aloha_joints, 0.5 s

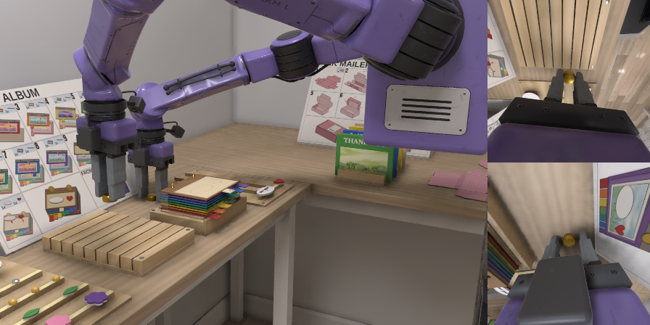R joints 77 3 74 30 -58 -84 -33, 646 -111 -15, 0 0 -100, 100 -10 0, 40. L joints 116 35 44 94 -48 -71 140, 536 207 102, 0 0 -100, -97 23 0, 23. Torso joints 809. Base. Camera -8 974 400, 35 -90 -26, -93 -37 1
[2.026, 0.608, 0.771, 1.634, -0.834, -1.240, 2.446, 0.24, 1.343, 0.046, 1.290, 0.517, -1.007, -1.459, -0.576, 0.43, 0.809, 0.000, 0.000, 0.000]

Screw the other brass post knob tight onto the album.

[2.026, 0.608, 0.771, 1.634, -0.834, -1.241, 2.447, 0.00, 1.352, 0.060, 1.288, 0.543, -1.006, -1.461, -0.564, 0.00, 0.809, 0.000, 0.000, 0.000]
